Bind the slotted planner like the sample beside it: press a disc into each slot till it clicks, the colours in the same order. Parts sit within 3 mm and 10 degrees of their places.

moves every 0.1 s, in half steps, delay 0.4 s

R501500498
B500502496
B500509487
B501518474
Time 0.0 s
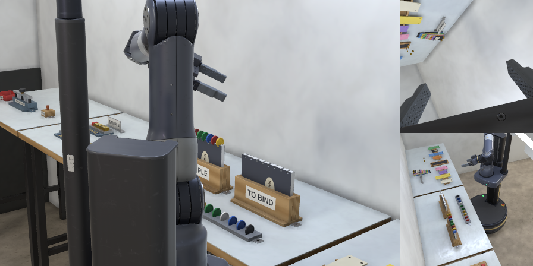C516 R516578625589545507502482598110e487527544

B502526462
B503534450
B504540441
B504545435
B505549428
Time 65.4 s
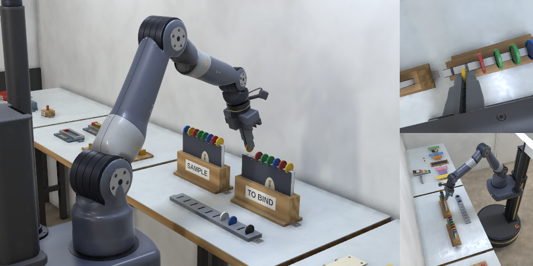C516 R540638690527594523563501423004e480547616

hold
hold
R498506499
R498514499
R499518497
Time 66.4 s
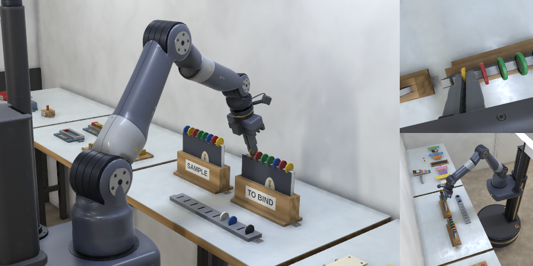C516 R542642691527593524563501423004e481548617

R499516497
hold
R499510497
R499502497
R501498498
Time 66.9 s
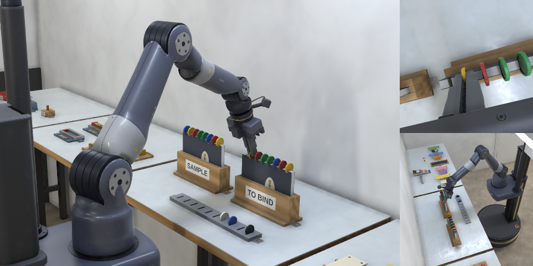C516 R542644691528593524563501423004e481548617

R501492498
hold
hold
hold
R499498497
R499500497499500497512
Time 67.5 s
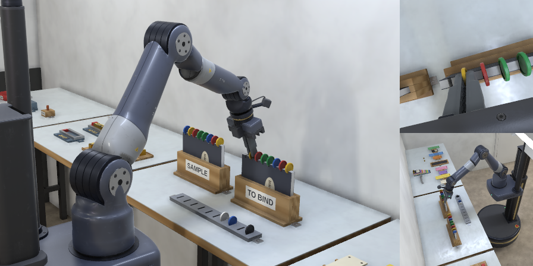C516 R542644691527593523563501423004e481548617

R499500497
hold
hold
hold
hold
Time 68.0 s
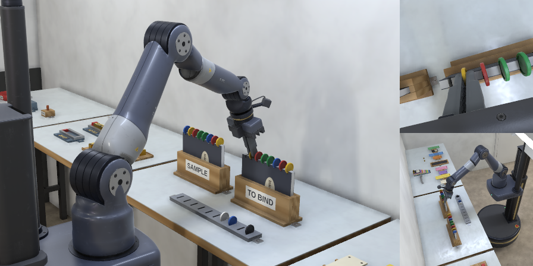C516 R542644691528593523563501423013e481548617

R489484490
R478472477499500502500
R461474450
R449488426498502504500
R445508410498502504500
R450530406496500503500
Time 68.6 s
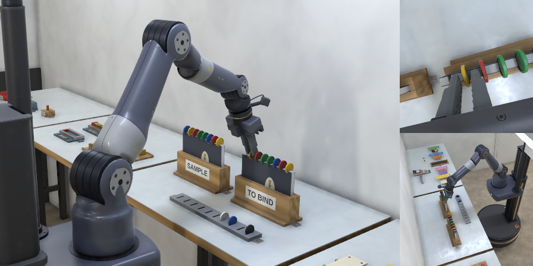C516 R540642690528593523563500423016e480547616

R458546408496500503500
R464554409498500504500
R470566412498500504500
R478572421
R487578434497500501500
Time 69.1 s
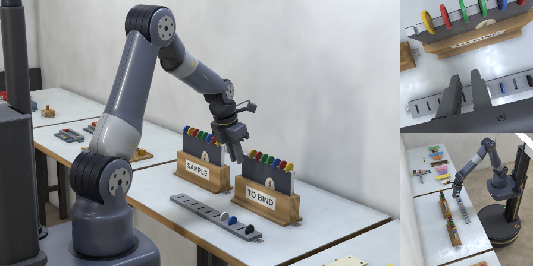C516 R527645667526594521563500422016e471537602

R493580449
R501564473499500502500
R506544489
R504522497
R500506500
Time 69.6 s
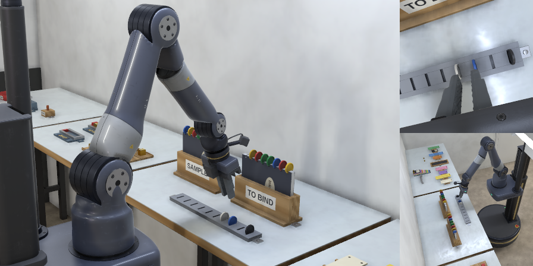C516 R522666647524595520563500422016e476538602

hold
hold
hold
hold
hold
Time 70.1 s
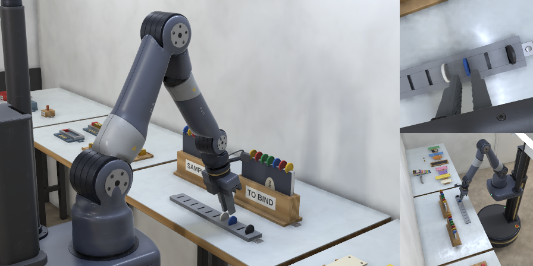C516 R523672646524595519563500422016e481542605

R502500501
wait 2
R499498497
hold
R503506499
R508518502
R509526505
R509528505
R505524503
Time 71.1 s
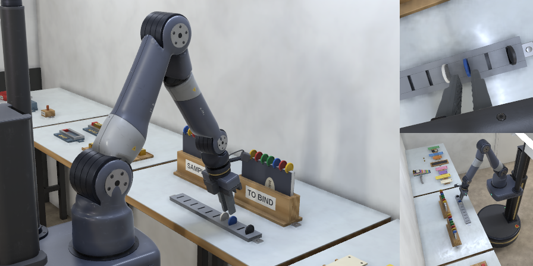C516 R523672646524595519563500422016e481542606

R504518502
R504512502
R503508499
hold
hold
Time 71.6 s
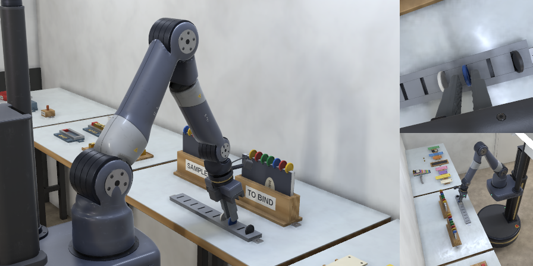C516 R525679647523595519563500422016e485546610

R500498500500500500484
hold
hold
R499500497
hold
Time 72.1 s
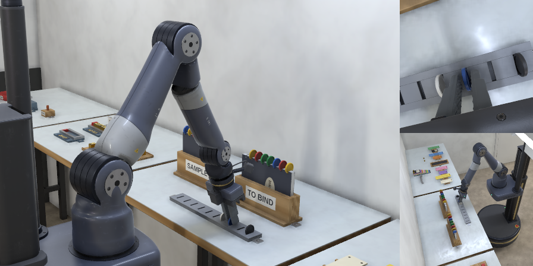C516 R525681648524595519563500422016e487548611

hold
R498482499
R498460499
R499434506
R500416518501500498500
R500406534
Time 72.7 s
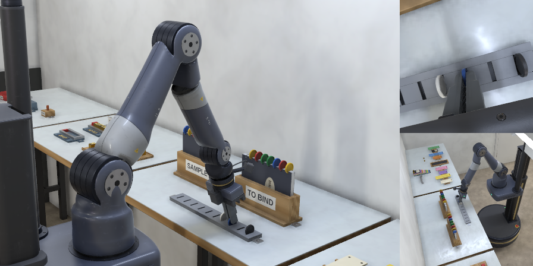C516 R525680648524595519563500422004e486547610

R502408548501500498500
R504418561503500499500
R508424572503500499500
R509432582504500497500
R514440589
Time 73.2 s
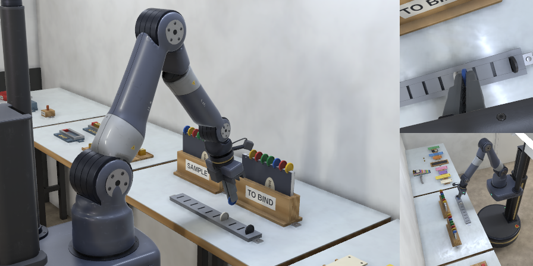C516 R525660654524595520563500422004e474537602

R521450590502500496500
R527460591
R534476586504500497500
R541492578
R536506553
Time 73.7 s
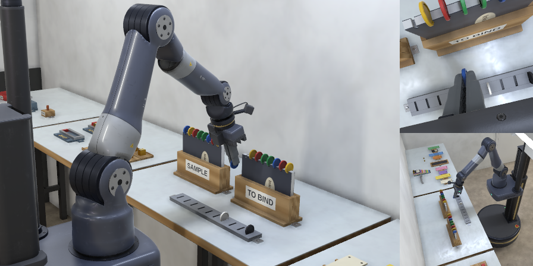C516 R528641675526594521563500422004e472539607

R527512530
R514508512
hold
hold
hold
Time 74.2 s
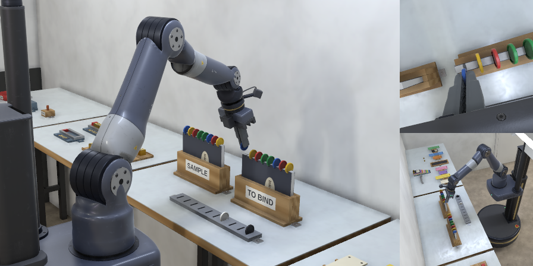C516 R536638695527594523563501422004e478547618

hold
R500498496
hold
hold
hold
R499506497
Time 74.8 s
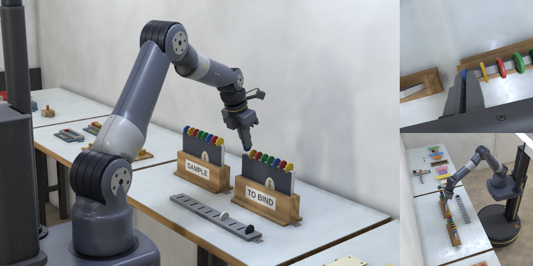C516 R537639696527593523563501422004e479548618

R501514498501498498500
R500516500
R499514497
R499512497
R499510497
R499512497
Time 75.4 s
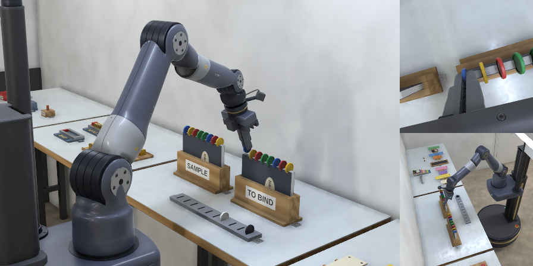C516 R538641696528593523563500423004e479549619

R499514497
R499514497
R499514497499500502500
R499508497
R499502497
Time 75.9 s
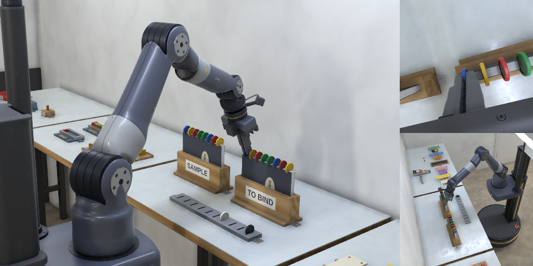C516 R538644696528593524563501423004e480549620

R499496497
R499492497
hold
R499492497
hold
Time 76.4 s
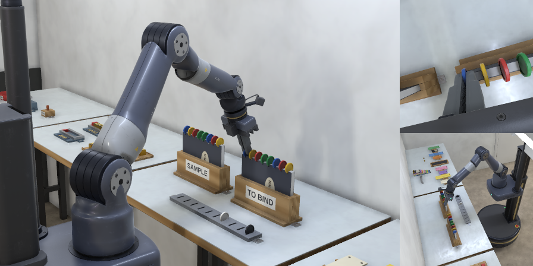C516 R538644696528593524563501423004e480549620

hold
R499498497
R499500497500500500512
R499500497
R499500497
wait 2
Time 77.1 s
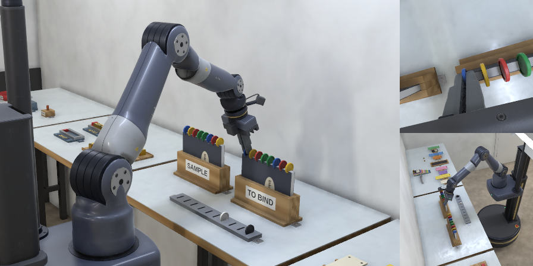C516 R538644696528593524563501423004e480549620

hold
R495480493
R489458487
R477434479
R466422471500500500534
R456416463
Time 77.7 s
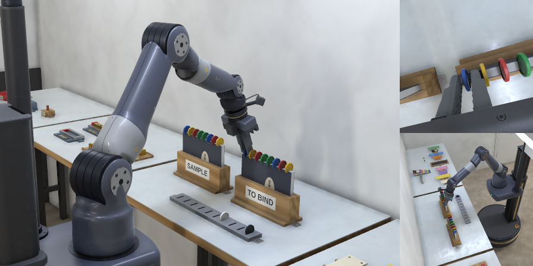C516 R537644696527593523563501423016e479548619

R452428461
R460450465
R471468473
R487486486
R496494495
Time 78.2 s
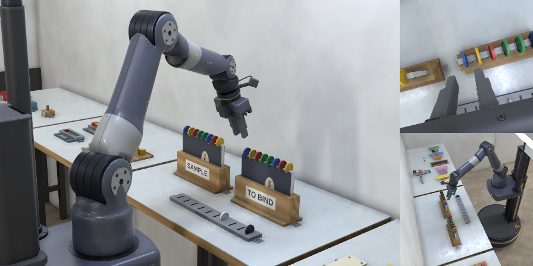C516 R529625689528593524563501423035e469538607

hold
hold
hold
hold
hold
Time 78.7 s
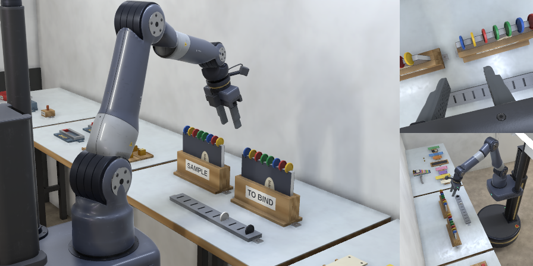C516 R524619685528593524563501423050e466535603

hold
hold
hold
hold
hold
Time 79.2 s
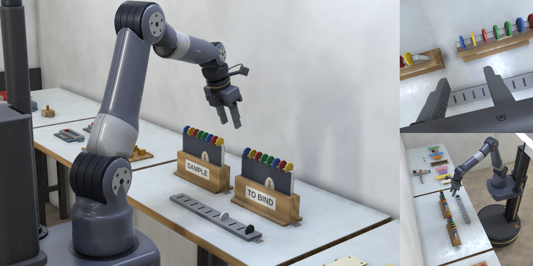C516 R524619685528593524563501423050e466535603

hold
hold
hold
hold
hold
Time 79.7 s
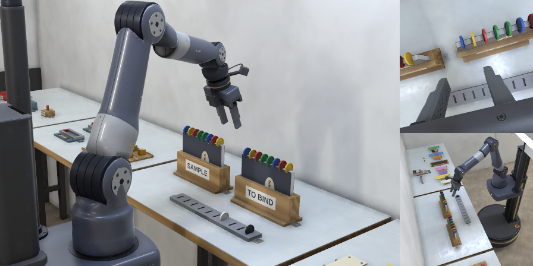C516 R524619685528593524563501423050e466535603

done
